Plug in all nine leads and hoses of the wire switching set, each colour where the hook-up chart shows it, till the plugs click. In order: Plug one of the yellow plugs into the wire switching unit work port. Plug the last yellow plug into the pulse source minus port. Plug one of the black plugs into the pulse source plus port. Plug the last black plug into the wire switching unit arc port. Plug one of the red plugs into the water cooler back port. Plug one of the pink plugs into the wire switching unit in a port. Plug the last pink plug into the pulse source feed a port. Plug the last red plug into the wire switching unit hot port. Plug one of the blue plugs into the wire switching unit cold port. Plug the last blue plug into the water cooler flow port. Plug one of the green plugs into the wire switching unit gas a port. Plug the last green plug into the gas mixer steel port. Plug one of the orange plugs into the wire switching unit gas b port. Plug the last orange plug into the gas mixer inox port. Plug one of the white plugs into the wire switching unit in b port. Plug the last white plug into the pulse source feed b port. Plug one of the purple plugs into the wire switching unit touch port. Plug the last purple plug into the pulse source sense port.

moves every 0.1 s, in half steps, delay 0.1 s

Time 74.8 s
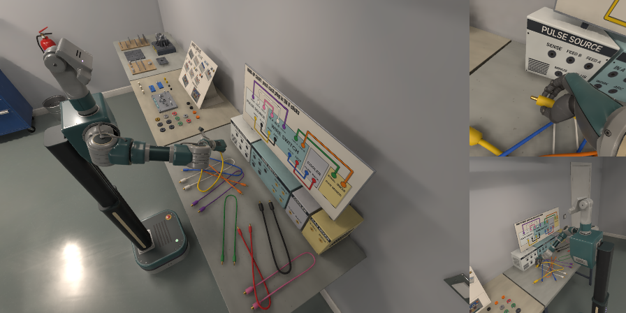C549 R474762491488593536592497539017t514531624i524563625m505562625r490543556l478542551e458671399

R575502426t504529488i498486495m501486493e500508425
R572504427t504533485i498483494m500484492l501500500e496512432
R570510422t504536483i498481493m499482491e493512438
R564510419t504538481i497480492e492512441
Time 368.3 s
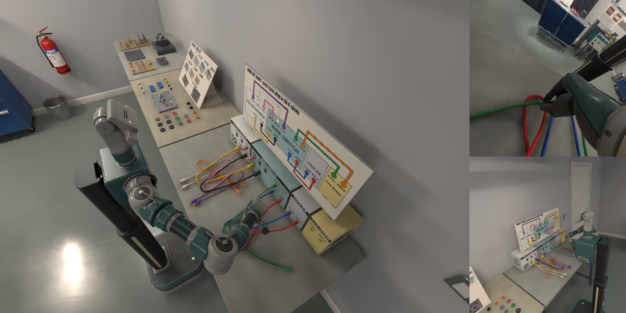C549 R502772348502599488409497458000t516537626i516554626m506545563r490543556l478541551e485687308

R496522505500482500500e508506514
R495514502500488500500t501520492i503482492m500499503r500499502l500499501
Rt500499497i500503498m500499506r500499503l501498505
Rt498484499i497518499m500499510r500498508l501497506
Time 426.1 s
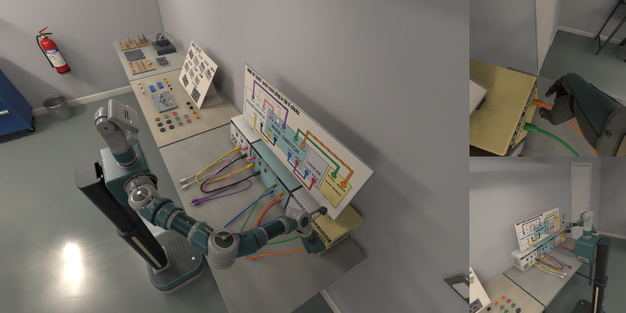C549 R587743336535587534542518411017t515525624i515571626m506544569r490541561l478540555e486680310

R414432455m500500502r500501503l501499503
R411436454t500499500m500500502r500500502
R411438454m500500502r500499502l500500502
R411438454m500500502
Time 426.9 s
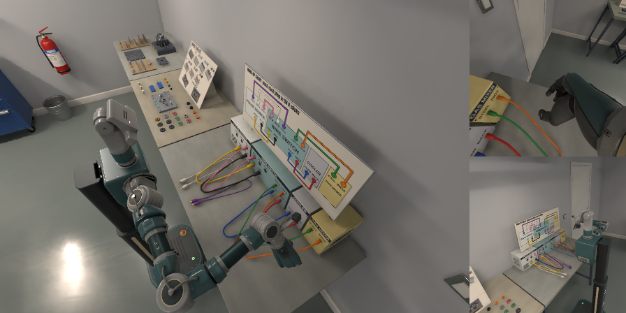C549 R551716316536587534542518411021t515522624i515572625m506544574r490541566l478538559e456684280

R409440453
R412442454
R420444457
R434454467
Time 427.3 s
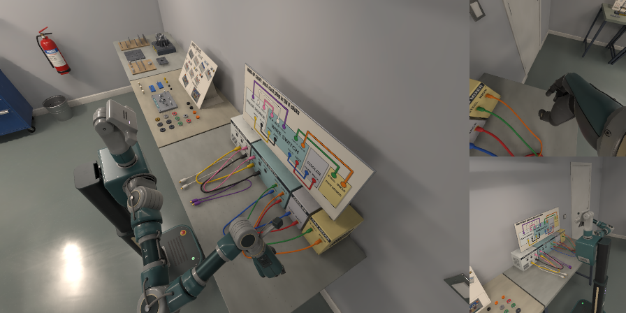C549 R533703306536587534542518411021t515522624i515572625m506544574r490541566l478538559e442692274

R452468475e476522495
R473482488
R489492496
hold
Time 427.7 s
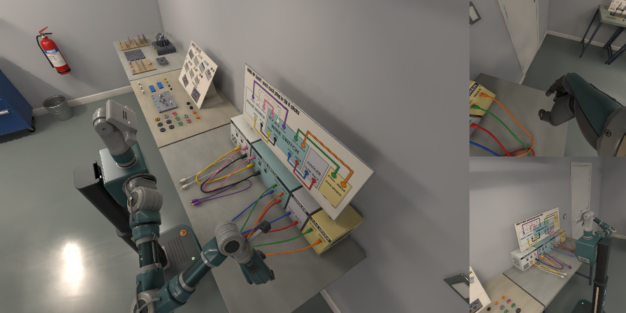C549 R524697301535587534542518411021t515522624i515572625m506544574r490541566l478538559e437697273

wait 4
R499498504
hold
R499500504
hold
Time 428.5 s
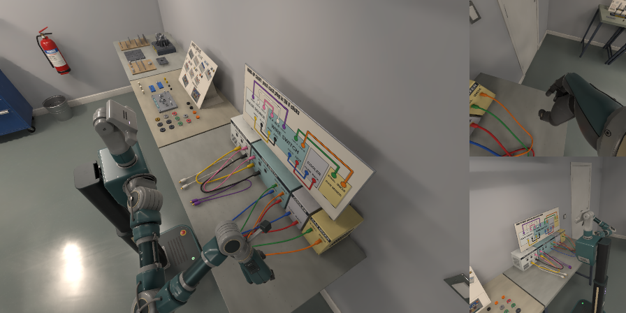C549 R524697302535587534542518411021t515522624i515572625m506544574r490541566l478538559e437697273

hold
hold
B499506500
B497516500
B495528500
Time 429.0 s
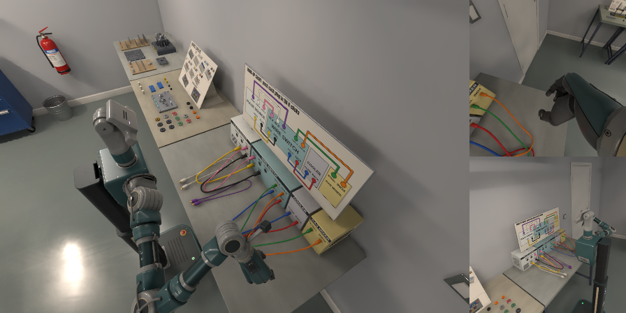C549 R524698302535587534542518411021t515522624i515572625m506544574r490541566l478538559e436697274

B492539501
B491549501
B489557501
B488562500
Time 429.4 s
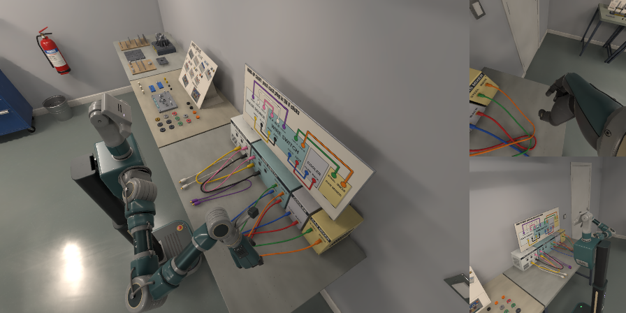C549 R514697315535587534542518411021t515522624i515572625m506544574r490541566l478538559e427696286

B488565501
B488565501
B488564501
B488561501
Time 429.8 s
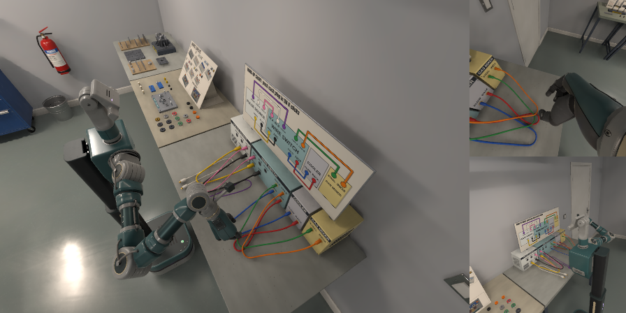C549 R497697336535587534543518411021t515522624i515572625m506544574r490541566l478538559e410697307

B489557501
B490550501
B492541500
B495530500
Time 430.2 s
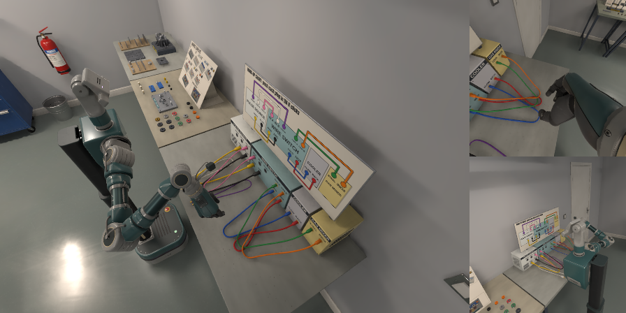C549 R481697356535587534543518411021t515522624i515572625m506544574r490541566l478538559e394697327

B497519500
hold
hold
hold
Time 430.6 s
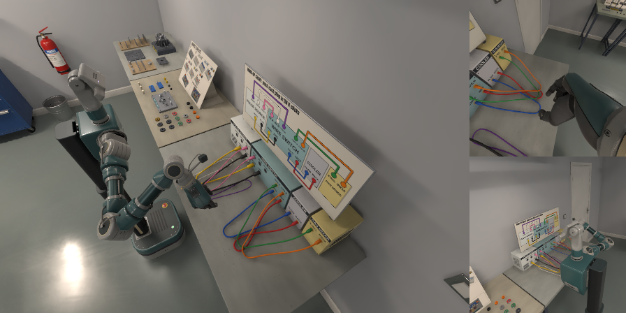C549 R475697363535587534543518411021t515522624i515572625m506544574r490541566l478538559e388697334

B500501500
R497496514501498498500
R498496523503496499500
R502500529507492498500
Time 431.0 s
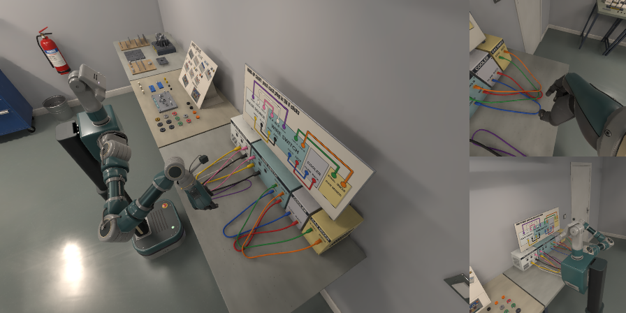C549 R476698363535587535543518412021t515522624i515572625m506544574r490541566l478538559e388697334

R506502534511490498500
R507502548514488497500
R507502560517484496500e499490497
R504502572523482496500e497488497
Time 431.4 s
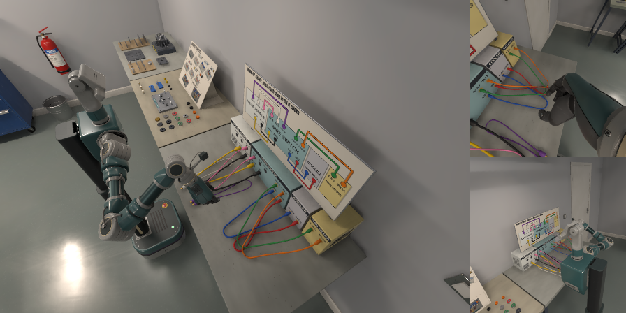C549 R477698371533584543549524416021t515522624i515572625m506544574r490541566l478538559e389696334

R501500582527480497500e499490497
R497496591530478499500
R492496600536478501500
R486494610542478503500
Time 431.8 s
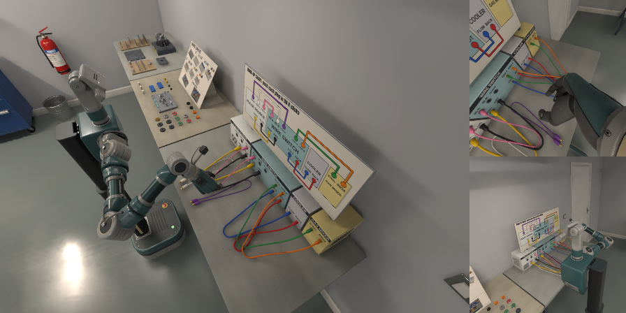C549 R478698389527573562561537430021t515522624i515572625m506544574r490541566l478538559e390693334

R477490615547480505500e504484501
R470482617554480510500e504484501
R464474617559482514500e506486502
R460468615561486519500e506488500
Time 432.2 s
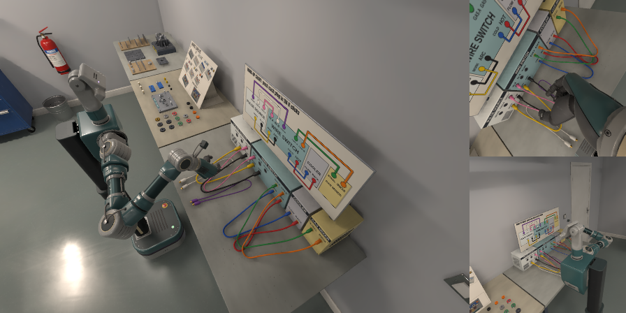C549 R473695414513549586568559456021t515522624i515572625m506544574r490541566l478538559e392690334

R458460610565488527500e508488501
R458454604569492533500e513490505
R462448593570496540500e510488502
R469446580570502546500e513488505
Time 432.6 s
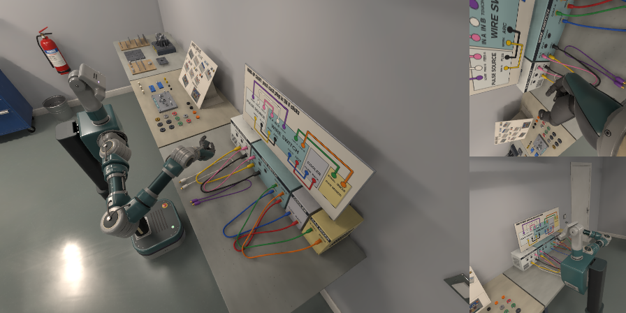C549 R465685437501506600557582495021t515522624i515572625m506544574r490541566l478538559e395688335

R481444568570506552500e515492506
R493448553569510561500e516492504
R507458539567516566500e514492503
R519472529562520573500e516494504
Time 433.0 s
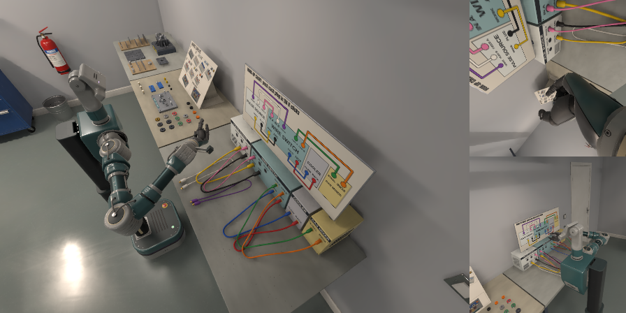C549 R461672452512458590524589538021t515522624i515572625m506544574r490541566l478538559e398685337

R527490519559524576500e516498508
R534508511551526579500e518498509
R537526504544528581500
R535540498538530581500
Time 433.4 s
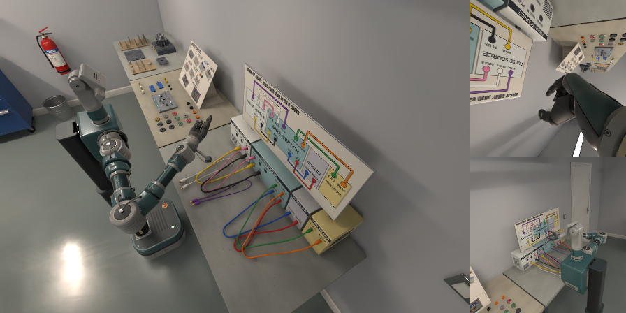C549 R470669454554443562489568573021t515522624i515572625m506544574r490541566l478538559e403684339

R533556498531532581500
R527566496526532578500
R524568494518532576500
R518572492511530571500
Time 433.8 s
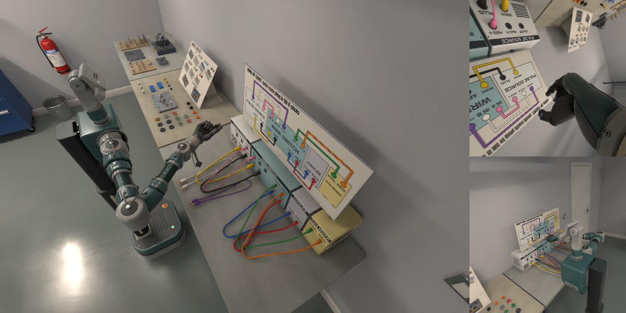C549 R479682453591475534477536590021t515522624i515572625m506544574r490541566l478538559e407683341

R511572494508530569500
R506570496502528567500
R499564497499526564500
R494560500495524562500
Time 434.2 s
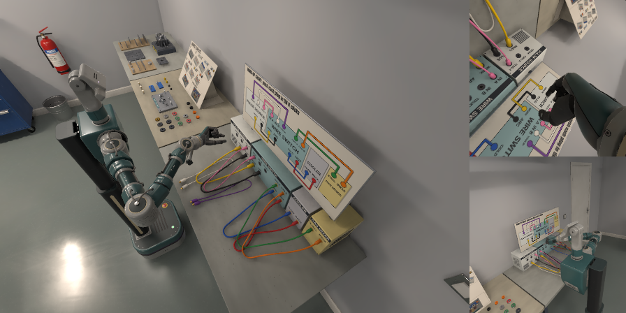C549 R483699450597523512483520597021t515522624i515572625m506544574r490541566l478538559e414684345

R489556502493520564500
R480552507491516563500
R470546510488514564500e539508538
R460540515488512566500e543514544
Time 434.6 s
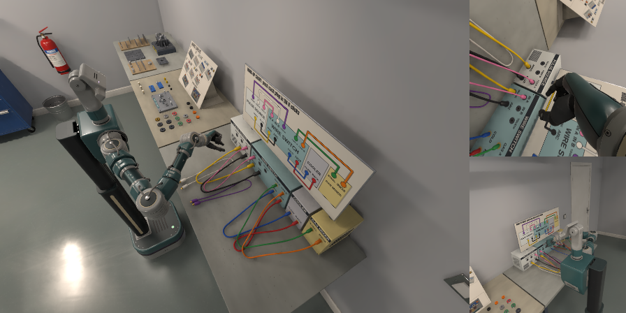C549 R480714450577564497489518598021t515522624i515572625m506544574r490541566l478538559e422684352

R452534518488508566500e542516546
R447526520486502565500e540518547
R441514520486498563500e537522548
R437506519489494562500e533524549
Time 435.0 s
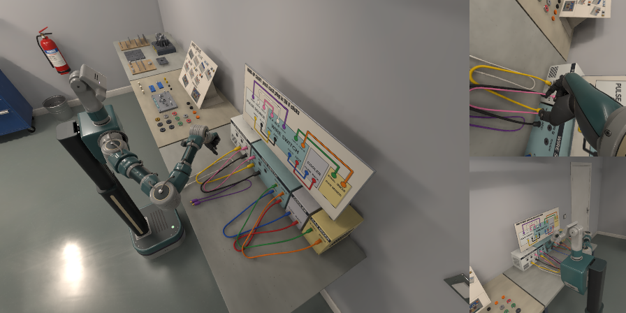C549 R470722452539591486485521597021t515522624i515572625m506544574r490541566l478538559e431687362

R438498517490490560500e530528550
R440490516491486557500e526528549
R446484513493484551500e523530547
R451478509495484547500e518530543
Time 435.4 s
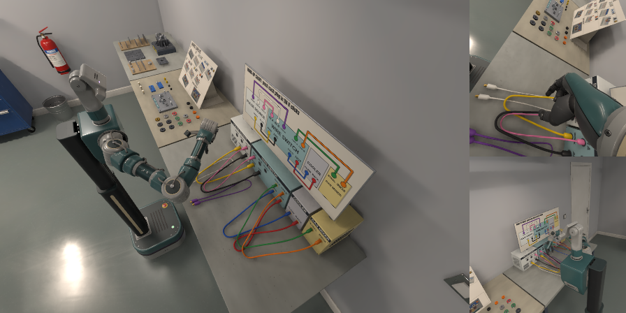C549 R456723456498598480469518593021t515522624i515572625m506544574r490541566l478538559e437693372

R457476507496484544500e515528540
R464476505498482538500e512522535
R470478501498482533500e511518532
R475478499500484528500e508520529
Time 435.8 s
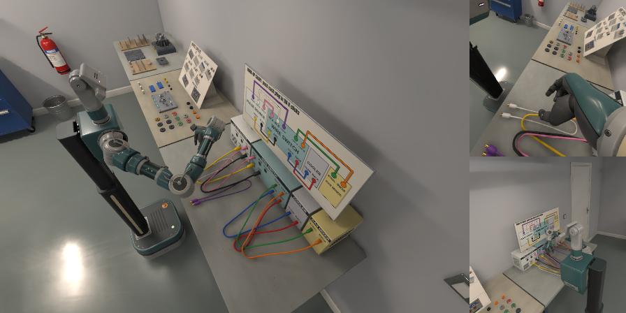C549 R446718457470592476453508588021t515522624i515572625m506544574r490541566l478538559e441698381

R481480499500488523500e506516524
R485486499499490519500e504514519
R490490498499492513500e503508514
R492494499501494509500e501508509
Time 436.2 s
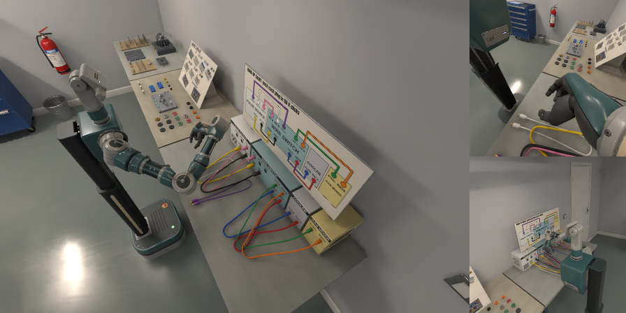C549 R442713456456585472444499583021t515522624i515572625m506544574r490541566l478538559e442702386

R494496500
R496498500
hold
hold
hold
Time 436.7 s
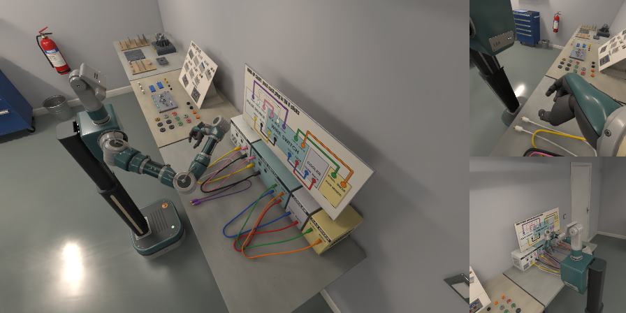C549 R441713456454584471442496582021t515522624i515572625m506544574r490541566l478538559e442702387

R485512494
R473528487
R455546478
R441560471
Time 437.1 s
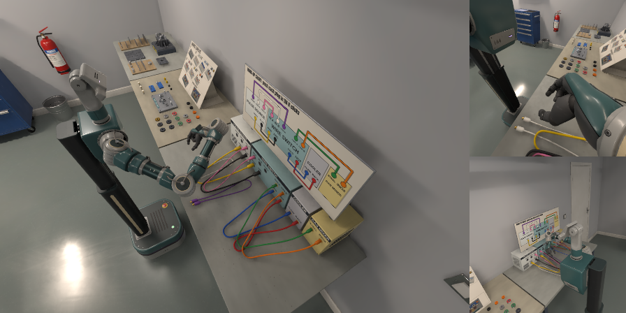C549 R438717454454584471442496582021t515522624i515572625m506544574r490541566l478538559e441704384

R430572465
R427580461
R437592468
R455602478
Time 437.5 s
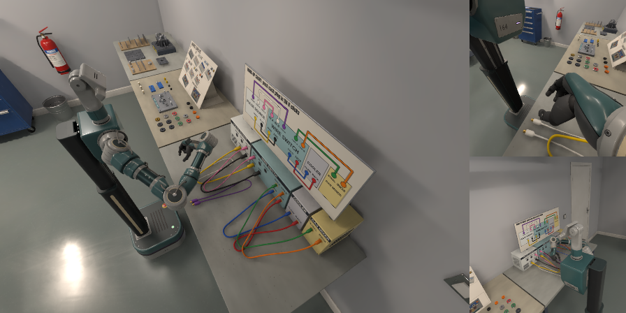C549 R424733447454584471442497581021t515522624i515572625m506544574r490541566l478538559e433708371

R474612490e476520478
R487614495
R494610498
R496598500
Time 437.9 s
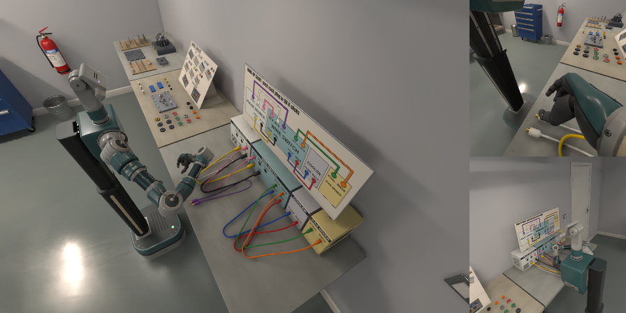C549 R419756444453583471442496581021t515522624i515572625m506544574r490541566l478538559e428713366

R497574501
R497550501
R497528501
hold
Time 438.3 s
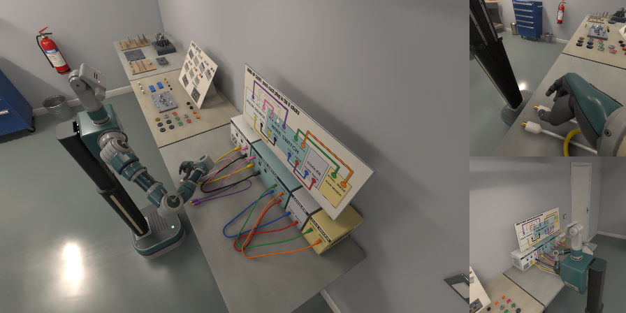C549 R419771444453583471442496581021t515522624i515572625m506544574r490541566l478538559e426719368

hold
hold
hold
R500510496501504498500t500502500i500497500
R502520490501506498500t500504499i500495499
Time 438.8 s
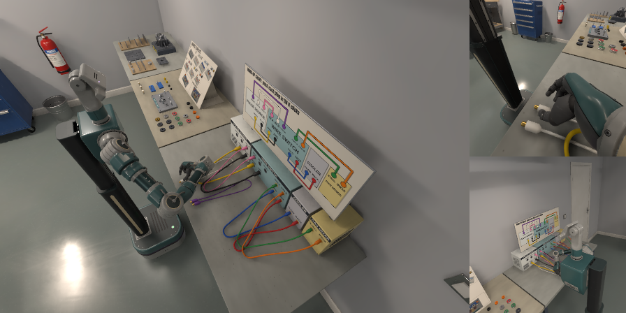C549 R419772444454584471442496581021t515522624i515572625m506544574r490541566l478538559e426719368

R501528492t501513497i501487497m500500498r500500498l501501498
R498530499t500502500i500498500m500499500r500499500l501501500
R497528503t501508499i501492499m500500499r500500499l500501499
R497524501t499495502i499505502m500500502r500500501l500500501
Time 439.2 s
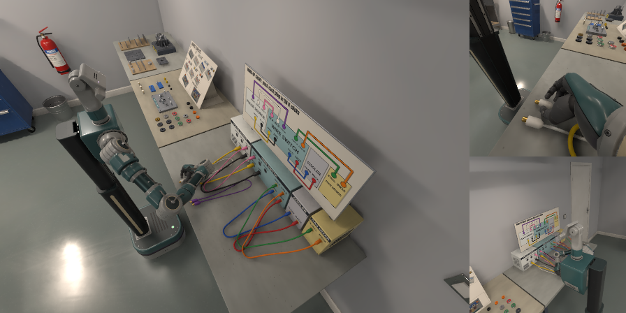C549 R420777443453584472444496583008t515530623i516563624m506544573r490540565l479539558e424721367

R497514501t500495501m500500501r500500501
Ri499506501
Rt499494501
Rt498494501i500501500
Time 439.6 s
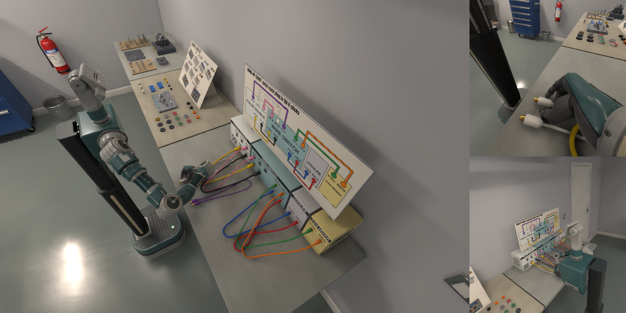C549 R420780443453584472444496583012t516529624i515568626m506543574r490540566l479539559e424722368

Rt498494501
Rt497493501
hold
R498504499t498502501i500494500
hold
Rt498503500i500493499
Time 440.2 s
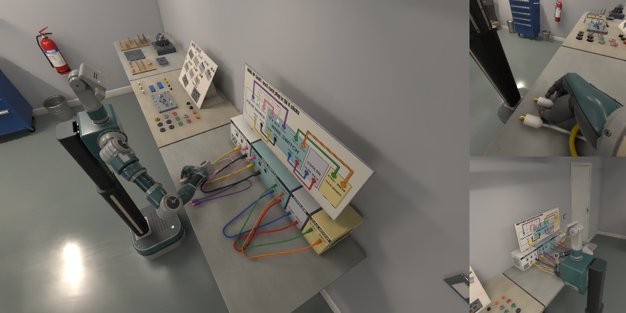C549 R420780443454584472444497583012t517528624i515566626m506543574r490540566l479539559e424722368

Rt498505500i501493500
hold
R494504500t498507498i501493498
Rt500523491i504479490m500500497r500500498l500500498
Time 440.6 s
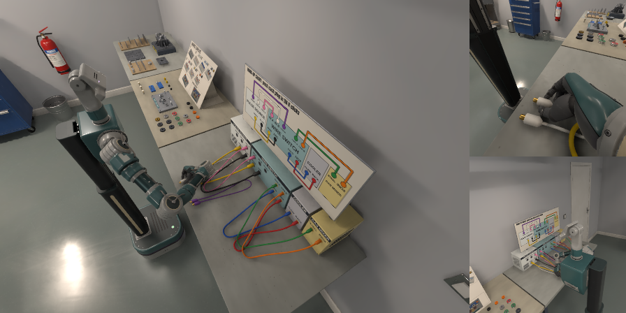C549 R420780443454584472444497583008t517529625i516561626m506543574r490540566l479539559e424722368

Rt502536483i507467481r500500497
Rt503540480i507464479m500500497r500500497l501500497
Ri506464479m500500497r500500497
R496500500m500500497r500500497l501501498
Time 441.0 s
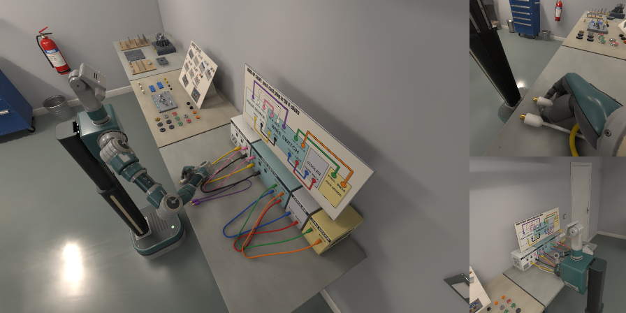C549 R420780443454584472444497583005t518531624i516559625m507543571r490540563l479539557e424722368

R496496500m500500497r500500497l501501498
R496494500m500500497r500500497l500500498
Rt502532485i506469484m500500497l500500498
Rt500525490i504476489m500500497r500501497l500500498
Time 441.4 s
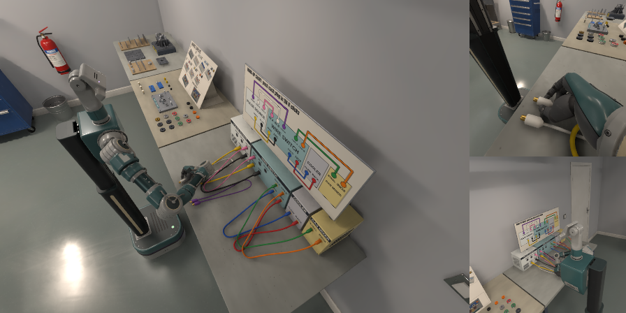C549 R419780443454584472444496583005t518532624i516559625m507544567r490540559l479540554e424722368

Rt500518494i503483493m500500497l500501498
Rm500500497r500501498l500501498
Ri501482493m500501498r500501499
R499488502499502502500
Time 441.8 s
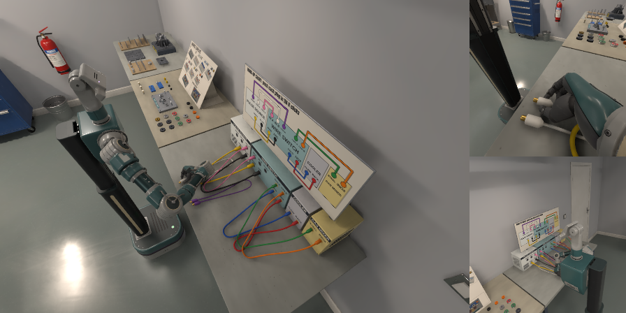C549 R419780443453584472444496583006t517531624i516560625m507544563r490541557l478541551e424722368

R498462506499504504500
R498434512499508508500r499502499l500501500
R497410518499512513500e511472494
R499396525497516518500e512474496
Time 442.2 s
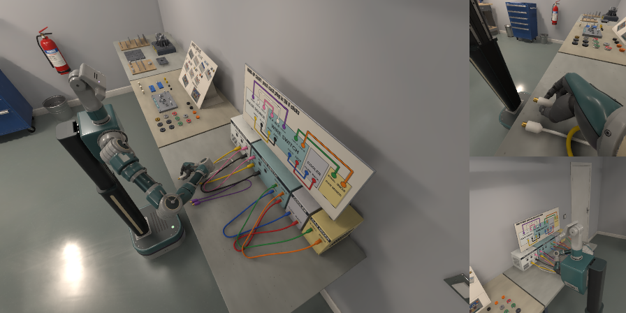C549 R419770444449582474448494585006t517531624i516560625m507545563r490542556l478542551e425720367

R503390531498520523500e513478501
R504390534497522525500t502523491i504478491e513482505
R509392538497522525500t503527490i505475489e514482508
R513394539498522527500t504531487i506471486
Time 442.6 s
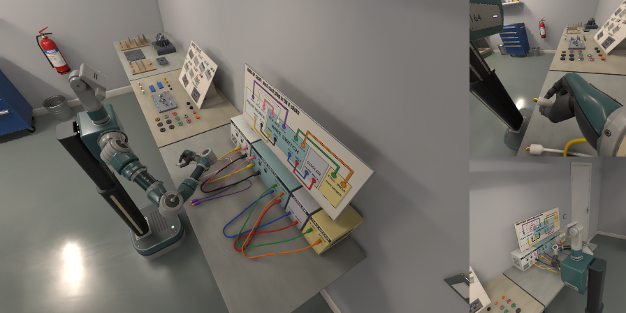C549 R420746451433572481462489592006t517531624i516560625m507545563r490543556l478542551e427715367

R518396541497524529500t504534484i507468483
R521396540496524528500t503530487i506471486
R523396541496524526500t503533484i507468483
R527398540498524527500t503533485
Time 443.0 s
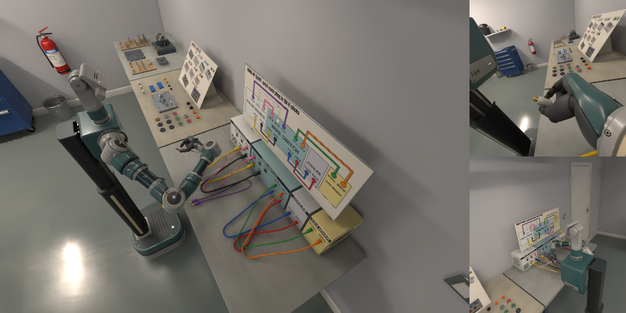C549 R424724460418557493481486597005t518532624i516560625m507545563r490543556l478542551e431712370

R528398539499526525500e517478513
R529398537499526525500t503529487i506471486
R529398535500528523500t503533484i507468483
R529398535498528523500t504537482i508464480
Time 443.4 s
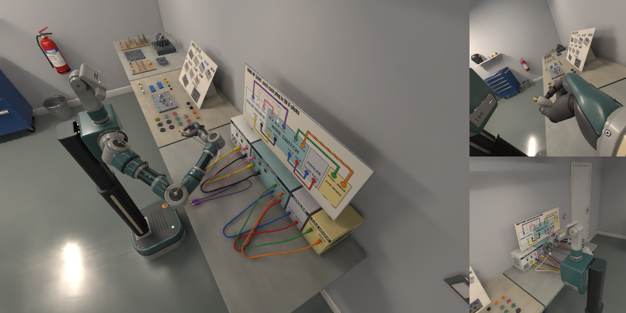C549 R430701469409541508502485599005t518532624i516560625m507545563r490543556l478542551e434708373

R530396533498530521500t504538481i508463479
R528396532501530520500t503534484i507466482
R525394529501532520500t504538481i508463479e507484505
R524394526500534517500e507476503
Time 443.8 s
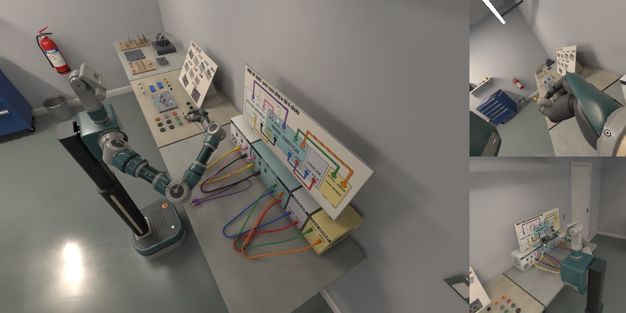C549 R438679476408527528526487596005t518532624i516560625m507545563r490543556l478542551e437704375

R525392525501536515500t504538480e507466498
R524390522501536515500e507452494
R522390521499538513500
R522390521499540513500
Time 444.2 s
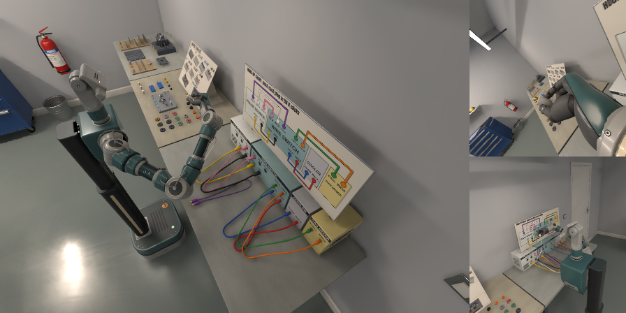C549 R444655482416517551551492586005t518533624i516560625m507545563r490543556l478542551e439696376

R520390521499540513500
R518390520500540511500
R517388522498542510500
R516388521498544510500
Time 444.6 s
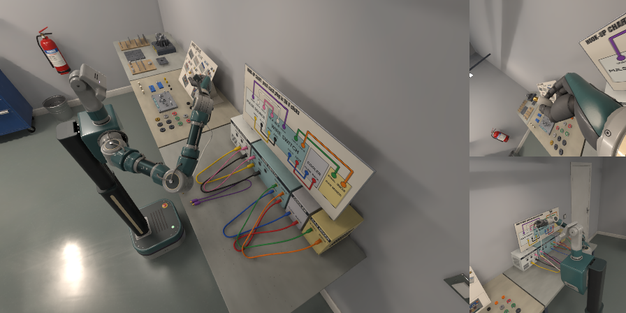C549 R450632487433510573573497568005t518533624i516560625m507545563r490543556l478542551e440683376

R515388523499544508500e492408510
R514390525499544508500e491408518
R513392527499546508500
R509398531499548508500
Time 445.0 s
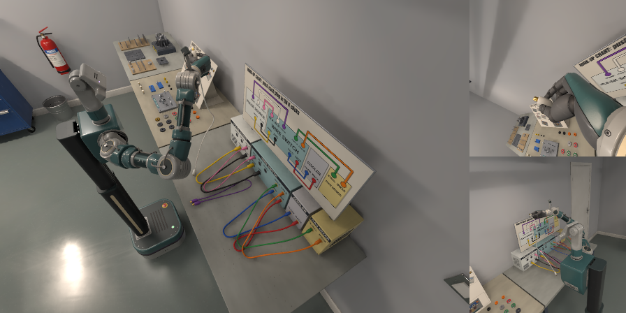C549 R454608492458507590591503542005t518533624i516560625m507545563r490543556l478542551e439664379

R507404537500548506500
R501428548500546506500
R493470564497544503500
R489520567496540500500e485454544
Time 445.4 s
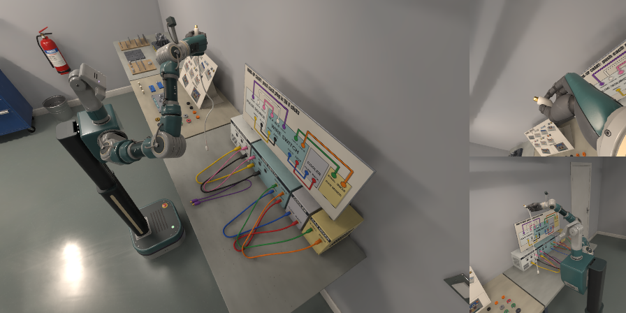C549 R457590501489505599599507511005t518533624i516560625m507545563r490543556l478542551e436645390

R488570553494530498500e497486520
R490602531494522498500e507514498
R496616509492518499500e513526488
R498616493490516503500e513532482
